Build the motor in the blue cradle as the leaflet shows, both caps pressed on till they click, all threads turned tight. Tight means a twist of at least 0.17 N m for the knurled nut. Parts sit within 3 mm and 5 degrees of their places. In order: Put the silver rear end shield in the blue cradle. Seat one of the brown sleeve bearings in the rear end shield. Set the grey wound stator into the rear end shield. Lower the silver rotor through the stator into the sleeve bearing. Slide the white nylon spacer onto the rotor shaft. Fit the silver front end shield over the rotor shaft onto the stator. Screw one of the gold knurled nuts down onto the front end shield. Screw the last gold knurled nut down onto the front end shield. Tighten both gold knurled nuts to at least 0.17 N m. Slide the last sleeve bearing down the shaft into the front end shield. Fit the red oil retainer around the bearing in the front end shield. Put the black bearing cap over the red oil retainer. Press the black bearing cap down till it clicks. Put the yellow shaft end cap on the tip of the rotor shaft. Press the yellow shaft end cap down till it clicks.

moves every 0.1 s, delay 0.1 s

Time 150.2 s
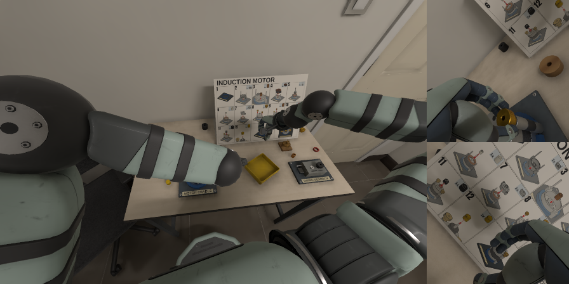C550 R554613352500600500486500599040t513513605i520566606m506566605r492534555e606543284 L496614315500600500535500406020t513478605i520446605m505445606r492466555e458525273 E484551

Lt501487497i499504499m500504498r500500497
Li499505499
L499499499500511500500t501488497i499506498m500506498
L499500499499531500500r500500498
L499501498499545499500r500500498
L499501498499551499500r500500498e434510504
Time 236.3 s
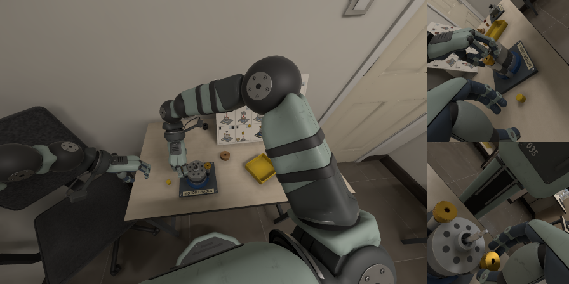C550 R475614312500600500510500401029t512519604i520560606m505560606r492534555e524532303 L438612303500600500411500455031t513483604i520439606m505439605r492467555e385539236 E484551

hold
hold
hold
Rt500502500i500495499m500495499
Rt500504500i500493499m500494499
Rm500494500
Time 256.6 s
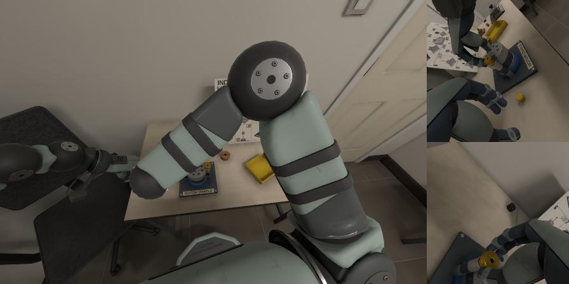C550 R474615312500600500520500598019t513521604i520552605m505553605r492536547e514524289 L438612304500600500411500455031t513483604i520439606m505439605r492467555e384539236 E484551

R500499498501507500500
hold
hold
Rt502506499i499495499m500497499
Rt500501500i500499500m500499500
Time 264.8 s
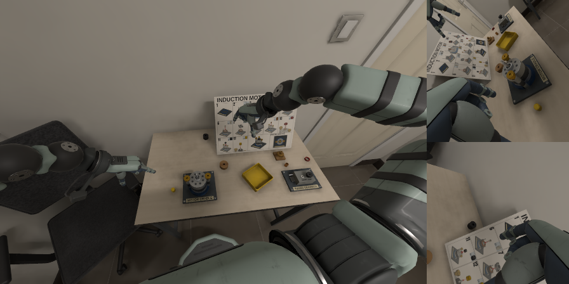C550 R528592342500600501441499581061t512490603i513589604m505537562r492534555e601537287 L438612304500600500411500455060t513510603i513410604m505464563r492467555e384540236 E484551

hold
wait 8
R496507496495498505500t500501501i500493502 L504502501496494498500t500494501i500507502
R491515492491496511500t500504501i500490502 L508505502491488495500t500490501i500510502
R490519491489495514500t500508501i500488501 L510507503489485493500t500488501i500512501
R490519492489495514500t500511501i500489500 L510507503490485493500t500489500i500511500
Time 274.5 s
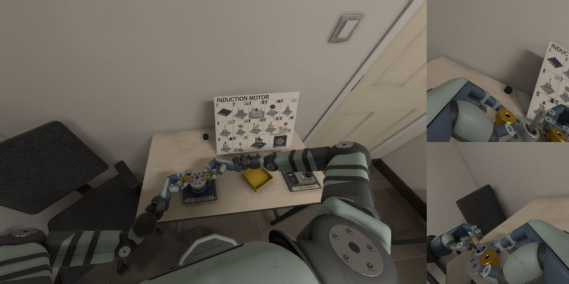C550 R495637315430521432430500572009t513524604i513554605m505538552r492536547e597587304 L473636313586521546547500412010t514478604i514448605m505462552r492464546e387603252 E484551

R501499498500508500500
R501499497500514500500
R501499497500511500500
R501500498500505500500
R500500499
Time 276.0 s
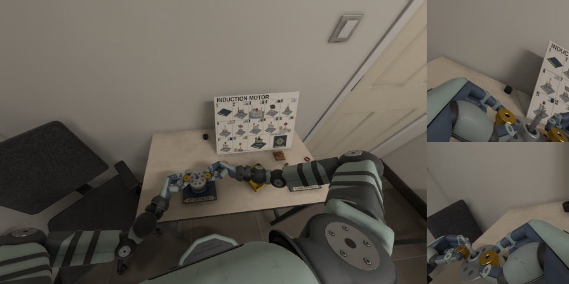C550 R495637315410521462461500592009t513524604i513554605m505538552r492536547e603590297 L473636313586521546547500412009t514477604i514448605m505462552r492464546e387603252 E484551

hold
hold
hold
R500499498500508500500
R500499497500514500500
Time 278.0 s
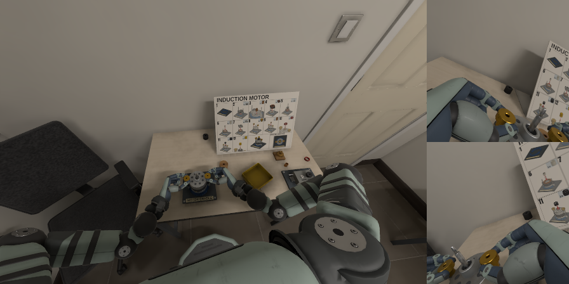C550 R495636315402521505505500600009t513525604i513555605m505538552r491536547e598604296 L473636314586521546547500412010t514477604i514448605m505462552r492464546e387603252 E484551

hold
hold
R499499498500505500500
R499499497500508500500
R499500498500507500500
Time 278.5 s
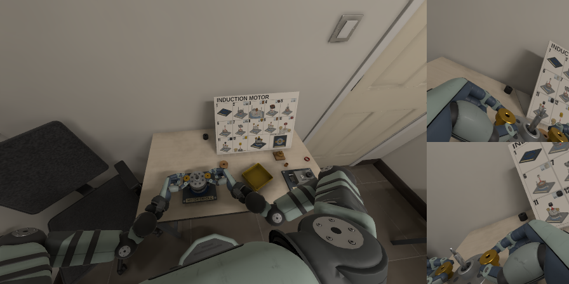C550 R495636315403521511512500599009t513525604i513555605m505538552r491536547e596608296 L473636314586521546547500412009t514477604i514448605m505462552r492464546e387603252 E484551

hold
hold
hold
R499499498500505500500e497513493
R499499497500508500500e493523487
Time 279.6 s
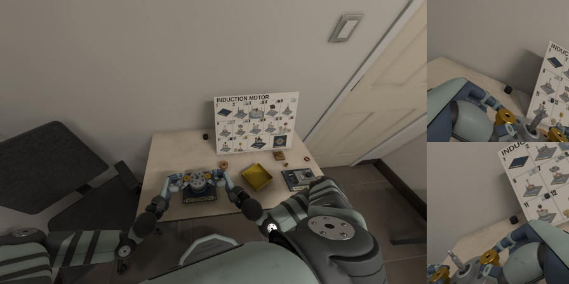C550 R495637314405521521522500598009t513525604i513556606m505538552r491536547e593616292 L473636314586521546547500412009t514477604i514448605m505462552r492464546e387603252 E484551

Rt500499500i499500500
Ri499500500
Rt500499500i500500499
Ri501500500
Rt500498500i501502500
Rt500493500i501506500m500499503r500499502
Rt500491500i500506499m500500505r501498505
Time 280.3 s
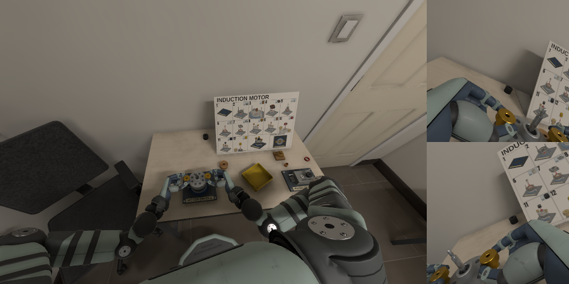C550 R495637314405521522522500598014t513522604i513559606m505538552r491536547e593617292 L473636314586521546547500412009t514477604i514448605m505462552r492464546e387603253 E484551

Rt500494501i500503500m500500506r501498505
Rt500498501m500500505r500499505
Ri500499500m500500504r500499504
Rt500501500m500499503
Rm500500502
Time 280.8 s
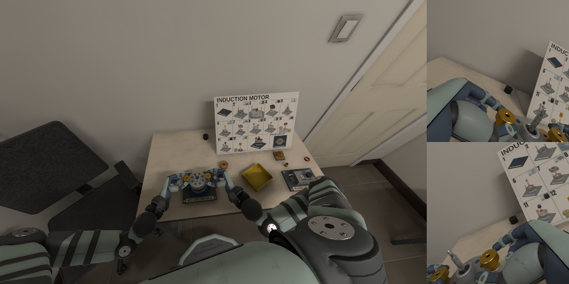C550 R495637314405521522522500598021t513516605i513563605m505536561r492533555e593617292 L473636314586521546547500412009t514477604i514448605m505462552r492464546e387603253 E484551

Rr500500501
R499499499500499500500m500500501
R500499500500492500500
R500499502500484500500
R501499503500481500500
R501500502500480500500
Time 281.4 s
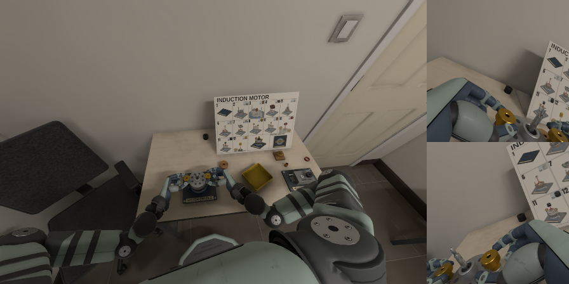C550 R495636315402521504504500600021t513516604i513563605m505536562r492534555e600605294 L473636314586521546547500412009t514477604i514448605m505462552r492464546e387603253 E484551

R501500502499480500500
R501500502499480500500
R500500502500480500500
R500500503500480499500
R499499503500480499500
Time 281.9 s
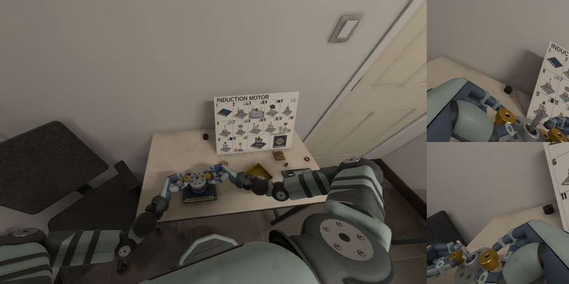C550 R496637315407521469469500595021t513516604i513563605m505536562r492534555e604592296 L473636314586521546547500412009t514477604i514448605m505462552r492464546e387603252 E484551

R499499502500480500500e497491507
R498499502500480500500
R498499502500481500500
R499499501500488500500
hold
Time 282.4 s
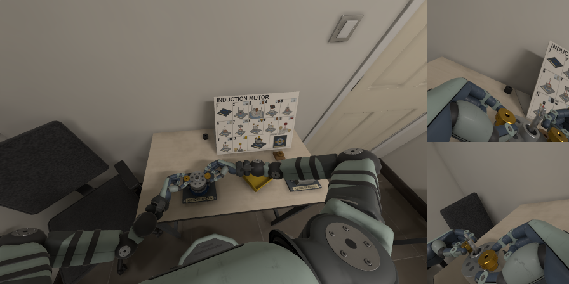C550 R496637315422521441440500580021t513516604i513563605m505536562r492534555e601588300 L473636313586521546547500412010t514478604i514448605m505462552r492464546e387603252 E484551

hold
hold
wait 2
R498500499
hold
hold
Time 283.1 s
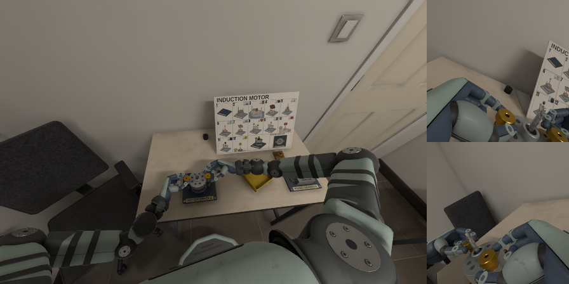C550 R495637315422521441440500580021t513516604i513563605m505536562r492534555e601588300 L473636313586521546547500412009t514477604i514448605m505462552r492464546e387603252 E484551

hold
R498499499
hold
R498499499
hold
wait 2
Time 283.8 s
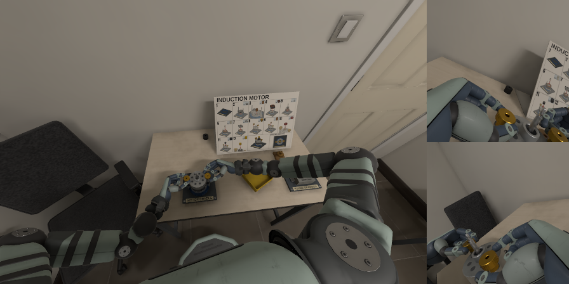C550 R495637315422521441440500580021t513516604i513563605m505536562r492534555e601588301 L473636313586521546547500412009t514477604i514448605m505462552r492464546e387603252 E484551

Rt500503500i500497500
Rt500505500i500495500
hold
Rt500504500i500495500
Rt500504500i500495500
Rt500502500i500495500
Rt500501500i500499500
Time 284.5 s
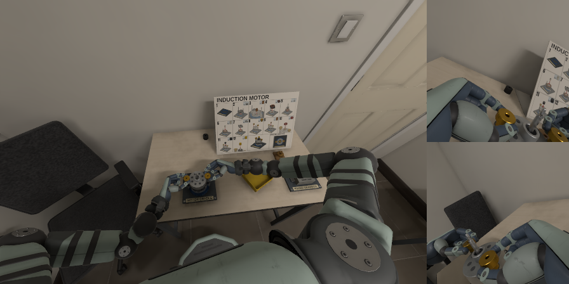C550 R495637315422521441440500580013t513521605i513556606m505536562r492534555e601588301 L473636313586521546547500412009t514477604i514448605m505462552r492464546e387603252 E484551

Rt501514496i502486495m500500499r500500499
Rt503528489i505473488m500500497r500500497
Rt504537481i506466480
Rt504536482i507467481m500500497
Ri507466481m500500497r500500498
Rt505536482r500500498
Rm500500497r500500498
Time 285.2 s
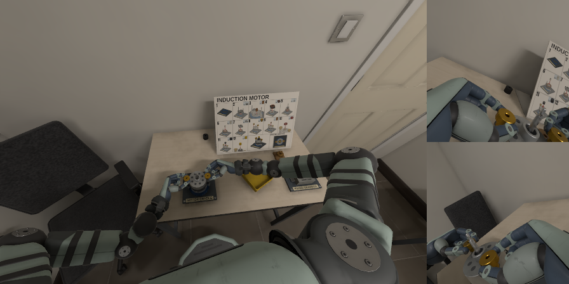C550 R495637315422521441440500580009t513524604i513554605m506537558r492534552e601588301 L473636314586521546547500412009t514477604i514448605m505462552r492464546e387603252 E484551

hold
Rm500500497r500500498
hold
R500499499500504500500
R500499498500508500500m500501499r500501498
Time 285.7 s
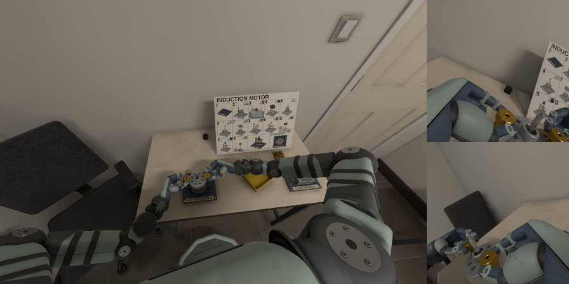C550 R495637315422521441440500580009t513524604i513554605m506537554r492534549e601588300 L473636314586521546547500412009t514477604i514448605m505462552r492464546e387603252 E484551

hold
hold
hold
R500499499500505500500t505535482i507465480m500500499r500501499
R501499498500509500500
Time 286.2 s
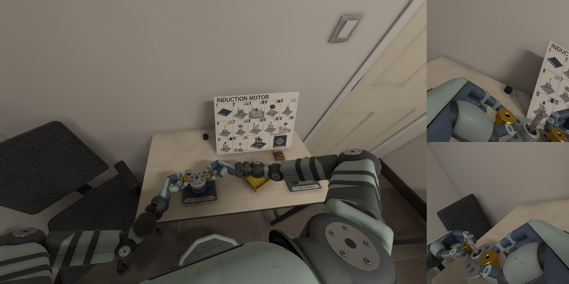C550 R495636315418521447446500584010t512524604i513554605m506538553r492535547e602589299 L473636314586521546547500412009t514477604i514448605m505462552r492464546e387603252 E484551

hold
R500500499501503500500
hold
hold
R500499499500505500500
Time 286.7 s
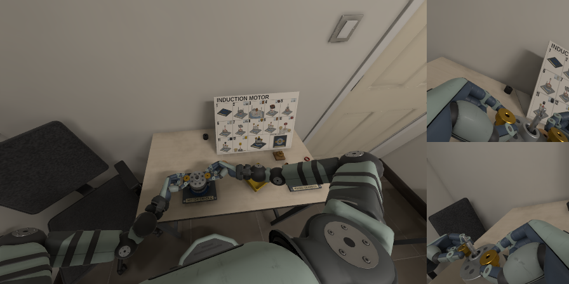C550 R495636315414521453452500588009t512525604i513555605m506538552r492536547e603589298 L473636314586521546547500412009t514477604i514448605m505462552r492464546e387603253 E484551

R501499499500509500500
hold
R500500499500503500500 Li506534480
R500500500
hold
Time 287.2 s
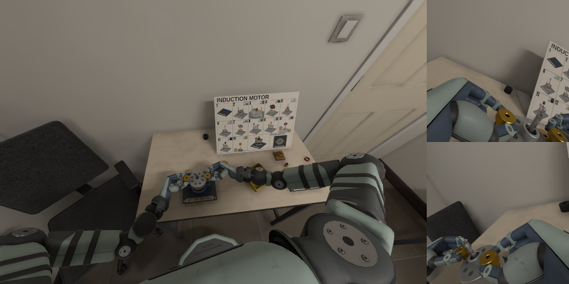C550 R495636315411521460459501591009t512525604i513555605m506538552r492536547e604590297 L473636314586521546547500412009t514477604i514448605m505462552r492464546e387603253 E484551

hold
R500499499500505500500
R500500498500509500500
hold
R500500499501503500500
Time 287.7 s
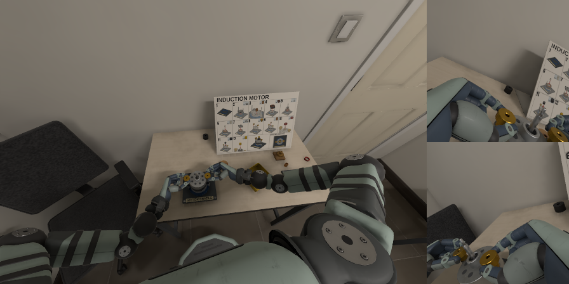C550 R495636315408520466466501594009t512525604i513555605m506538552r492536547e604591296 L473636314586521546547500412009t514477604i514448605m505462552r492464546e387603253 E484551

hold
hold
R500500499500505500500
R500500498500509499500
R500500498500508499500
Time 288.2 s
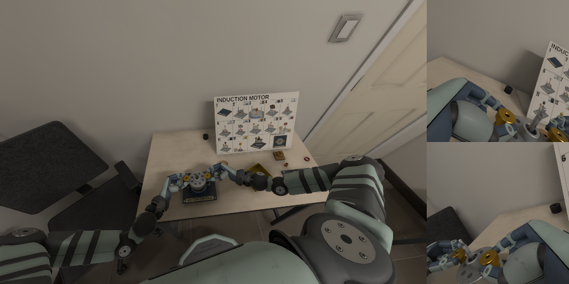C550 R495636315406521472472500596009t512525604i513555605m506538552r492536547e604592296 L473636314586521546547500412009t514477604i514448605m505462552r492464546e387603253 E484551

hold
R500500500
hold
Rt506534483r500501500
R500500499500505500500
R500500498500509500500
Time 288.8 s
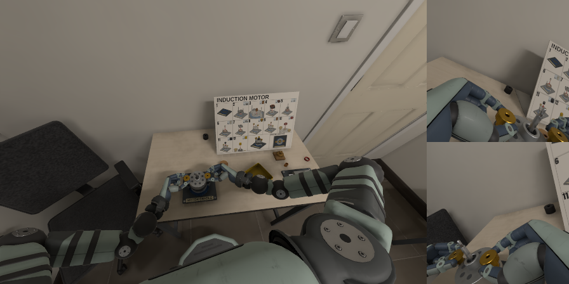C550 R495637315405521476476501597009t512525604i513555605m506538552r492536546e604593295 L473636314586521546547500412009t514477604i514448605m505462552r492464546e387603253 E484551

hold
hold
hold
R500499499500506500500
R500499498501509500500
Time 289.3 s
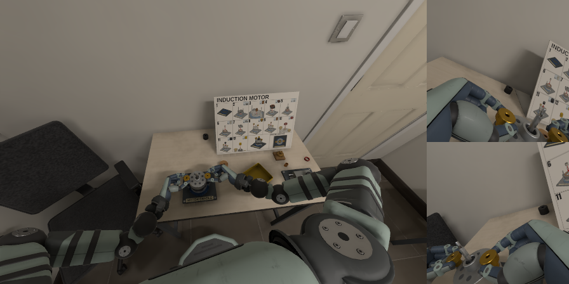C550 R495636315404521484483501599009t512525604i513555605m506538552r492536547e604595295 L473636314586521546547500412009t514477604i514448605m505462552r492464546e387603253 E484551

R500500498501508500500
hold
hold
hold
R499499499500505500500e498509498
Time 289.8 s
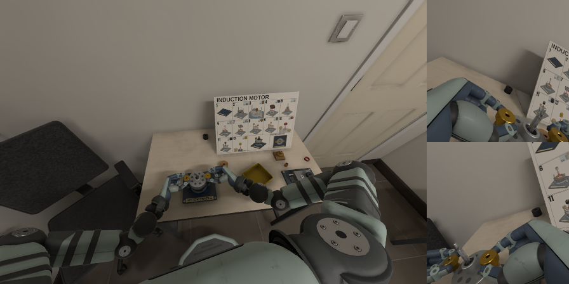C550 R495637315403521490490500599009t512525604i513555606m506538552r492536547e603597295 L473636314586521546547500412009t514477604i514448605m505462552r492464546e387603253 E484551

R499499498500509500500
hold
hold
Ri508463478
hold
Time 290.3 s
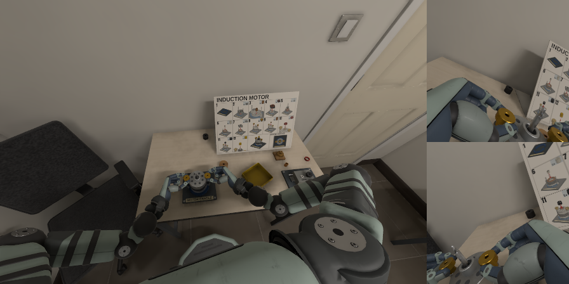C550 R495636315402521497497501600009t512525604i513555605m506538552r492536547e602601294 L473636314586521546547500412009t514477604i514448605m505462552r492464546e387603252 E484551

R497500499500501500500
R496500498500505500500
R495500497500508500500
R495500498500506500500
hold
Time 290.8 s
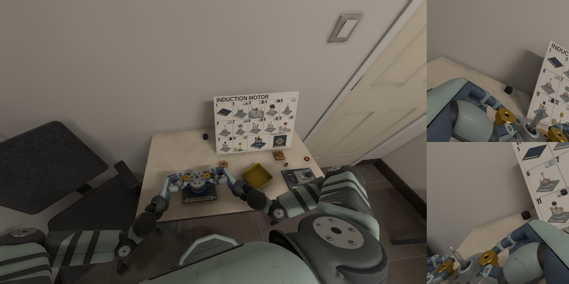C550 R495636315402521505505501600009t512525604i513555605m506538552r492536547e599605294 L473636314586521546547500412009t514477604i514448605m505462552r492464546e387603253 E484551

hold
R495500498501505500500
R495500497501508500500
R495500498500507500500
Rt506534483i508464479
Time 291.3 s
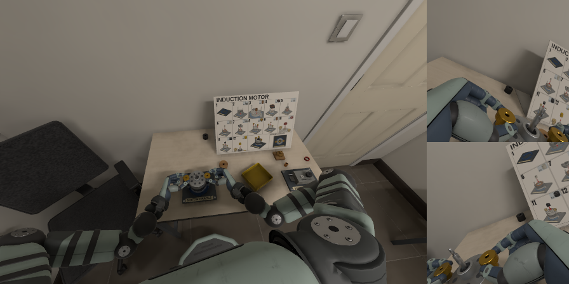C550 R495636315403521513513500599009t513525604i513555605m506538552r492536547e597610294 L473636314586521546547500412009t514477604i514448605m505462552r492464546e387603253 E484551

hold
hold
R498499498500504500500
R499499497500508500500e490521491
hold
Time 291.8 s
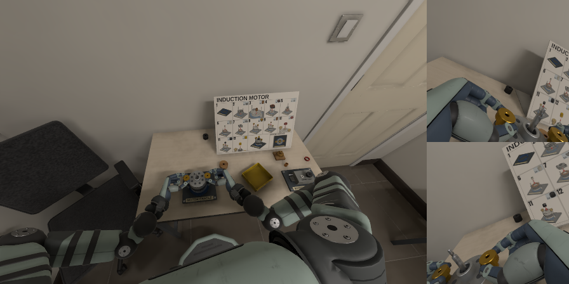C550 R495636315404521518519501598009t512525604i513555605m506538552r492536547e595614292 L473636314586521546547500412009t514477604i514448605m505462552r492464546e387603252 E484551

hold
R499499499501501500500
hold
hold
R498499498500505500500e493515492
